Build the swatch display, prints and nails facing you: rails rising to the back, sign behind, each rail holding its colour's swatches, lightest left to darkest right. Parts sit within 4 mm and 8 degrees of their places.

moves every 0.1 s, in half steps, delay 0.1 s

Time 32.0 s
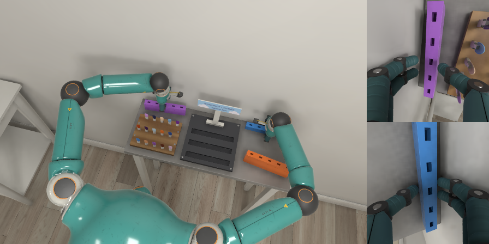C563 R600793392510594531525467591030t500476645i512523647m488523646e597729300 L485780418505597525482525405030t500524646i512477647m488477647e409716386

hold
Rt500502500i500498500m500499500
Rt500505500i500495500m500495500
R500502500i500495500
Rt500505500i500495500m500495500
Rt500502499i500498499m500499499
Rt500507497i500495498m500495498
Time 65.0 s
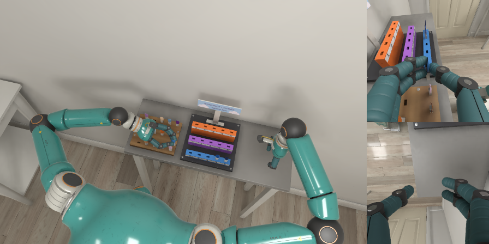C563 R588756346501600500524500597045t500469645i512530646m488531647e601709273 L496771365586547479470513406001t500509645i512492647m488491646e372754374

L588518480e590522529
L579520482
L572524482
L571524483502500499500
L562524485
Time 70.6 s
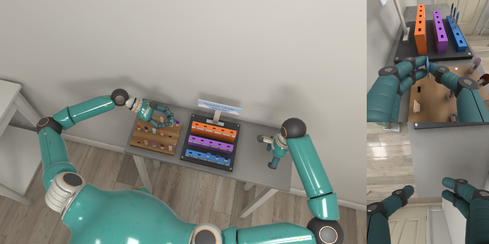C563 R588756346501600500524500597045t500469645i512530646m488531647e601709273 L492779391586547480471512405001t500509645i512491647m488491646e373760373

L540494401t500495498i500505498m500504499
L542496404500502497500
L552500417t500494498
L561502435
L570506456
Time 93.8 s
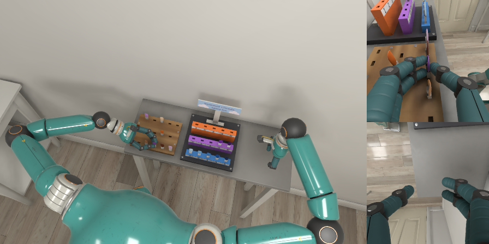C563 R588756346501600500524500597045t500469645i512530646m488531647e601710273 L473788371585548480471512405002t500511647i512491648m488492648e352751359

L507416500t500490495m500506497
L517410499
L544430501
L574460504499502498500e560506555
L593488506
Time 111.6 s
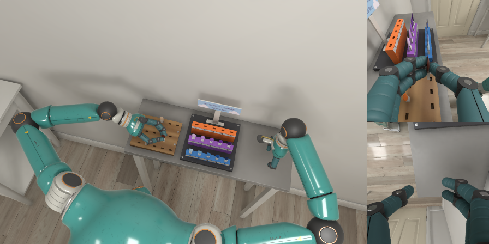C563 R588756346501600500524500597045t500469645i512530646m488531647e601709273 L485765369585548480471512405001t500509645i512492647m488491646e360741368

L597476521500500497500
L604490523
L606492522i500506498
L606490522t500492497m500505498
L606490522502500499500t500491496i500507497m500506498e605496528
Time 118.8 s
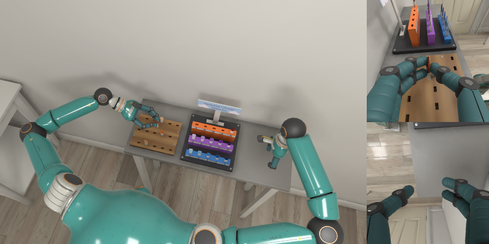C563 R588756346501600500524500597045t500469645i512530646m488531647e601709273 L478774390585548479470512405001t500511645i512493647m488492646e363757367

L606476494t500492496i500507497m500505498
L606478494t500491496m500506498
L605476492502500499500
L605476492
L605476492
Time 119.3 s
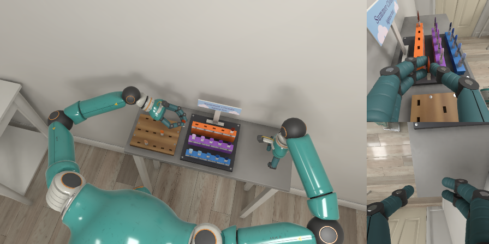C563 R588756346501600500524500597045t500469645i512530646m488531647e601709273 L507768387585547479470512406001t500510645i512493647m488492646e386757380

L605478492500500497500
L605480492
L597494491
L585510490
L568524490
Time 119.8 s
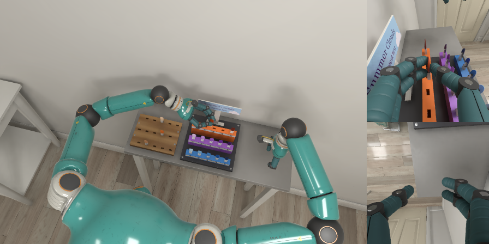C563 R588756346501600500524500597045t500469645i512530646m488531647e601709273 L535763385586546478469513406000t500510645i512493647m488492646e413754385

L551530491
L526522495t500495498i500505498m500504498
hold
hold
hold
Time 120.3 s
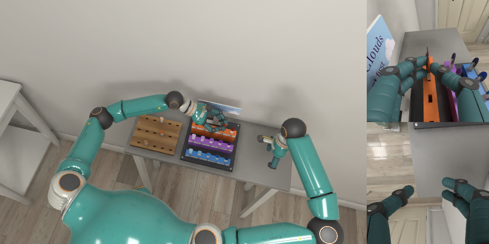C563 R588756346501600500524500597045t500469645i512530646m488531647e601709273 L546768383586546478469513406001t500510645i512493647m488492646e423756383

L500502500500498500500e497494502
L501504502500496500500
L500508500
L500512500
hold
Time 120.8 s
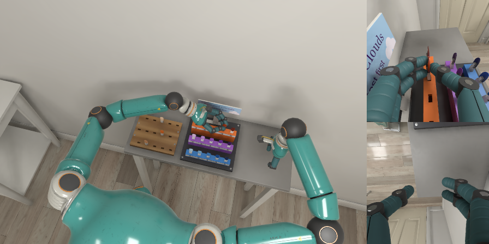C563 R588756346501600500524500597045t500469645i512530646m488531647e601709273 L546769383586546480471513405001t500511645i512493647m488492646e423756383

hold
L500500500
hold
L500502500
L500506500
L500512500t500495498i500504499m500503499
L500510500t500498500i500501500m500501500
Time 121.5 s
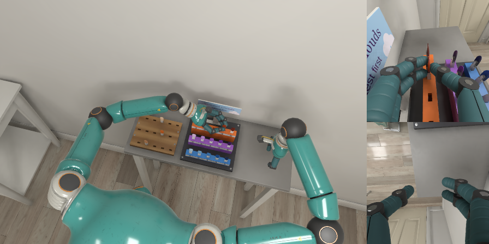C563 R588756346501600500524500597045t500469645i512530646m488531647e601709273 L546771383586546480471513405001t500511645i512493647m488492646e423757383

L500506500t500501500i500499500m500499500
Lt500502500i500498500m500498500
L496498501t500503499i500497499m500497499
L476482506t500504500i500496500m500495500
L452466509t500503500i500494500m500495500
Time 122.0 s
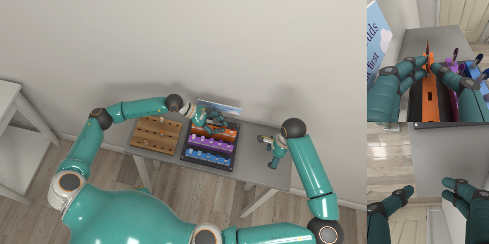C563 R588756346501600500524500597045t500469645i512530646m488531647e601709273 L546772383586546480471513405005t500513645i512490647m488490646e422757383

L426466509i500496500
L409480507
L403502502
L402518497
L402526495498500501500
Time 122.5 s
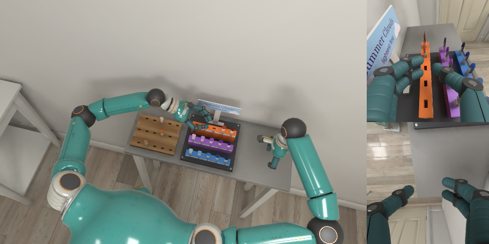C563 R588756346500600500524500597045t500469645i512530646m488531647e601709273 L526766385587546481472513405013t500516645i512485647m488486646e403756384

L405526495
L405526495498502501500
L404528496
L408534498e417498461
L415538498500502503500e425498459
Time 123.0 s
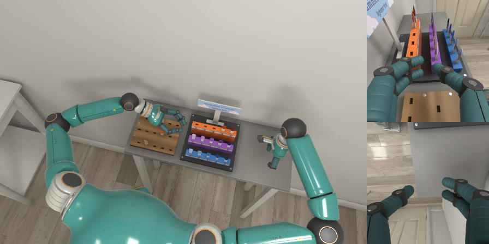C563 R588756346500600500524500597045t500469645i512530646m488531647e601709273 L500773384586547480472512405013t500516645i512485647m488485646e378759376

L430542501
L448546505
L461548508
L471542508
L484526502
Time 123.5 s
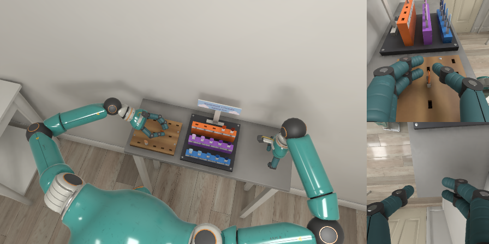C563 R588756346501600500524500597045t500469645i512530646m488531647e601709273 L482785385586548480471512405013t500516645i512485647m488485646e364761366

hold
L500500500
hold
Lt500496500i500505500m500503500
L501502502499498498500t500495500i500506500m500504500
L501506502t500495500i500506500m500504500
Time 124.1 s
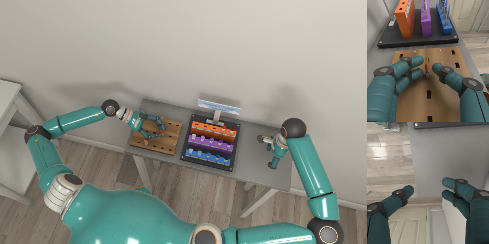C563 R588756346501600500524500597045t500469645i512530646m488531647e601709273 L480788385585548480471512405012t500515645i512486647m488486646e363762365

Lt500495500i500506499m500504500
Lt500495500i500506499m500504500
Lt500501500i500501500m500504500
L501494502t500498499i500502499m500501500
L501466502t500494498i500505498m500502499
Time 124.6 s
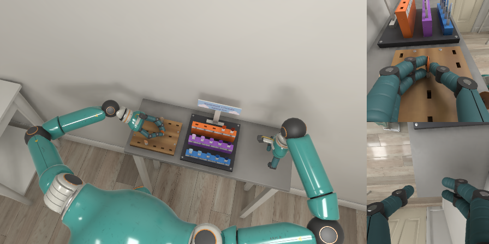C563 R588756346501600500524500597045t500469645i512530646m488531647e601709273 L480789385586547480472512405002t500510646i512491647m488491647e363763364

L507436500t500490496i500507497m500504498
L531422504t500490495m500506497
L559426508t500492496m500505497
L585446512502502499500t500494497i500506497m500504498
L601464513e592492553
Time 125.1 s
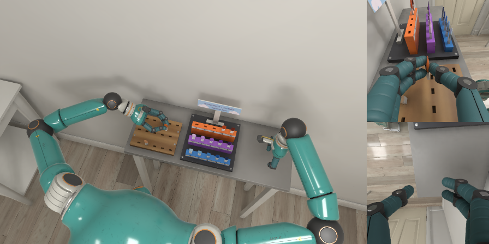C563 R588756346501600500524500597045t500469645i512530646m488531647e601709273 L487774386586547480471512405000t500509645i512492647m488491646e368757370

L607474514t500494498e598492548
L607476514502500499500t500493497m500505498e599492540
L600482506t500492497i500507498
L597492498502500499500t500491496i500507497m500506498
L588502490i500508497
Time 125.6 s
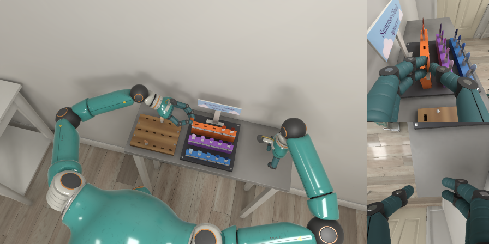C563 R588756346501600500524500597045t500469645i512530646m488531647e601709273 L512767389586547479470513405001t500509645i512492647m488491646e394755382

L580506486t500494498i500506498m500504499
L570508486
L559508488
L534506492
hold
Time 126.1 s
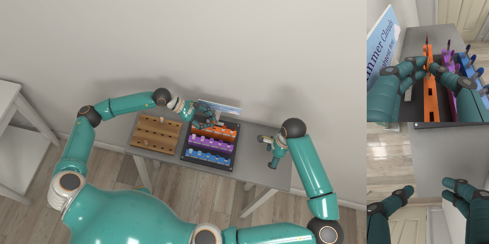C563 R588756346501600500524500597045t500469645i512530646m488531647e601709273 L535768386586546479470513406001t500509646i512492647m488490647e413756384

hold
hold
L499502498496496501500
L499504498494490502500
L499510498
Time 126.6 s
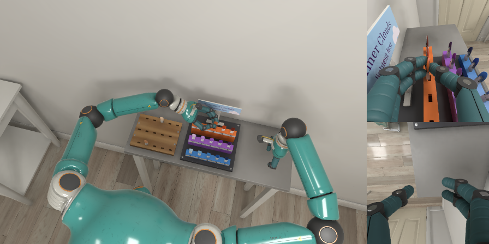C563 R588756346501600500524500597045t500469645i512530646m488531647e601709273 L537768385586546480471512405001t500509646i512492647m488490647e414756384

L500510500498498501500
L500508500498500501500
L500504500
L500502500
hold
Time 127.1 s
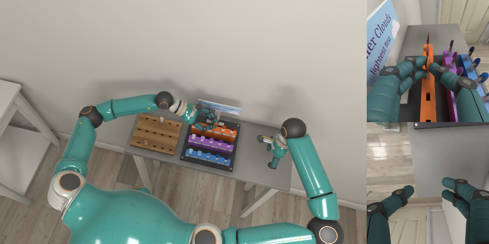C563 R588756346501600500524500597045t500469645i512530646m488531647e601709273 L536770385586547481474510404001t500509646i512492647m488490647e413756384

hold
L500506500
L500512500t500496498i500505498m500504498
L500512500t500499499i500502499m500501499
L500506500t500501500i500499500m500499500
Lt500502500i500498500m500497500
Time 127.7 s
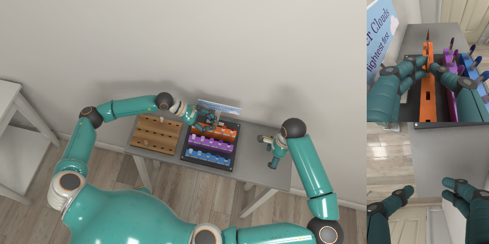C563 R588756346501600500524500597045t500469645i512530646m488531647e601709273 L537772385586547481474510404001t500510646i512492647m488491646e413757384

L496498501t500503500i500496500m500496500
L478482504t500504500i500495500m500495500
L455466507t500505500i500495500m500497500
L430466504
L414476496
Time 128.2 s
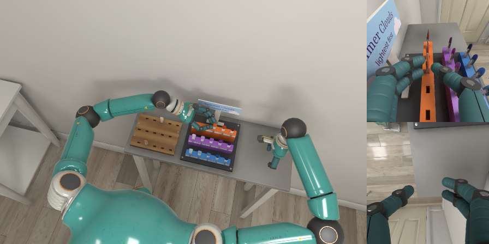C563 R588756346501600500524500597045t500469645i512530646m488531647e601709273 L532768386586547482474510404011t500514646i512486647m488485646e409755384

L406496486500502500500
L406512476e404498478
L408522472500502500500i500500499
L408522472
L408524472500504500500
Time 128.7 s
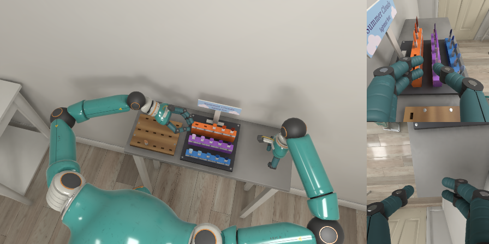C563 R588756346500600500524499597045t500469645i512530646m488531647e601709273 L507768382586547482474511404014t500517646i512485647m488485646e384754379

L408522472
L408522472
L408522472501502502500
L412528477
L418536482500504500500
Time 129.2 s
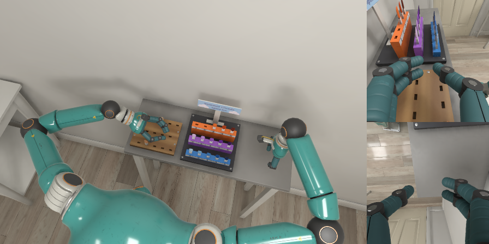C563 R588756346500600500524500597045t500469645i512530646m488531647e601709273 L482774375586547481472511405014t500517646i512485646m488485646e360753366

L434542490
L450544498e465500461
L462544504500500500500
L471540505
L482526503
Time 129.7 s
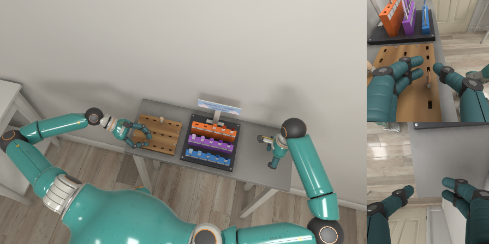C563 R588756346501600500524499597045t500469645i512530646m488531647e601709273 L466785373586547480471512405014t500517646i512485646m488485646e348752353

hold
hold
hold
L501504502t500494499i500504500m500505500
L501506502
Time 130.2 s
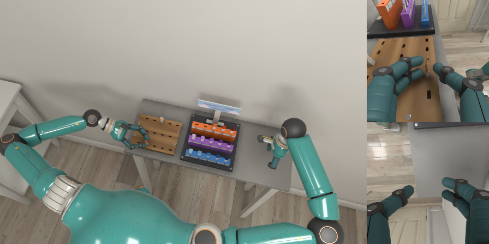C563 R588756346501600500524500597045t500469645i512530646m488531647e601709273 L464788373586547480471512405014t500516646i512485646m488485646e347753351

L503504500t500494500i500504500m500505500
Lt500496500i500504500m500505500
L500500500t500496500i500504500m500505500
L500496500t500500499i500505500m500500499
L500470500t500498499i500501500m500502499
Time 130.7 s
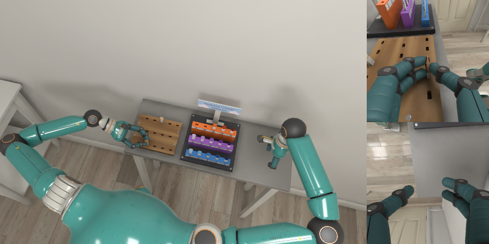C563 R588756346501600500524500597045t500469645i512530646m488531647e601709273 L464789373586547480471512405002t500510646i512490647m488491647e347754352

L506440501t500494497i500502498m500504498
L525428506t500491497i500504498m500507498
L549432511t500491496i500506497
L573452517
L590472522502500499500m500507497e574516569
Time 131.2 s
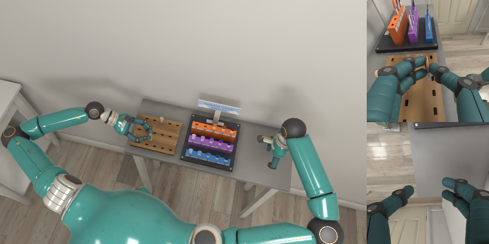C563 R588756346501600500524500597045t500469645i512530646m488531647e601709273 L471774375586548480471512405001t500509645i512491646m488491647e350749357

L600484524e587520570
L600486524e592518563
R500498500 L601484523502500499500e594514556
L600488521e596510549
L598486523502500499500e597506541
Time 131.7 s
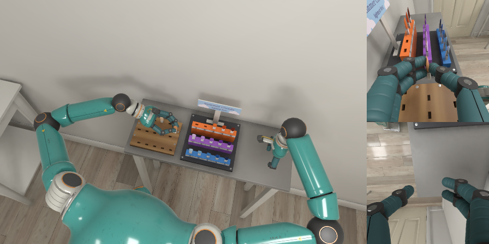C563 R588756346501600500524500597045t500469645i512530646m488531647e601709273 L498769381586547479470513405000t500509645i512491646m488492647e373754375

L598486523e598502535
L597486524502500499500e598500528
L593492522e591500520
L571500516e571500511
L546512510e544506504
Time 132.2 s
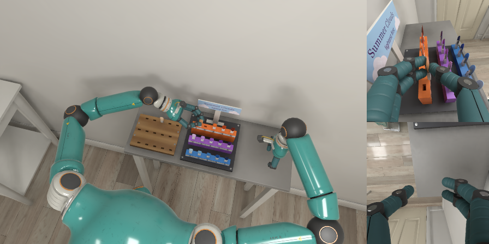C563 R588756346501600500524500597045t500469645i512530646m488531647e601709273 L524766387586547479470513406000t500509645i512491646m488492647e399754383

L520512507e518506501
L505506504499500498500e504504499
L500498500
hold
L499502498502500499500
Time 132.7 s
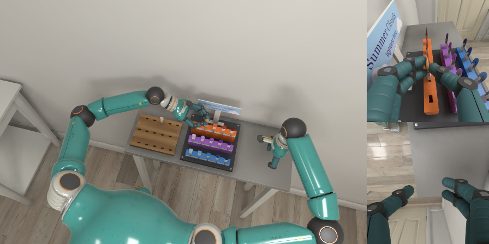C563 R588756346501600500524499597045t500469645i512530646m488531647e601709273 L528768388586546479470513406000t500509645i512491646m488492647e405755384

L499504498505500496500
L499506498506500495500
L499510498505500496500
L500512500
hold
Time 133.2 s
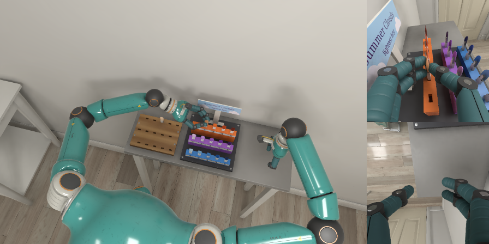C563 R588756346501600500524500597045t500469645i512530646m488531647e601709273 L527770387587544480470517406000t500509645i512491646m488492647e404757383

hold
hold
L500508500
L500512500t500494498i500505498m500505498
L500512500t500498499i500502499m500502499
Lt500501500i500499500m500499500
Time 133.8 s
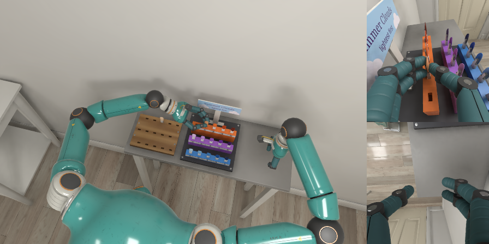C563 R588756346501600500524500597045t500469645i512530646m488531647e601709273 L527772387587544480470517406000t500509645i512491646m488492647e404758383

L500502500t500502500i500498500m500498500
L496500501t500503500i500497500m500497500
L471490508t500504500i500496500m500496500
L441480515t500504500m500496500
L416486522498500501500
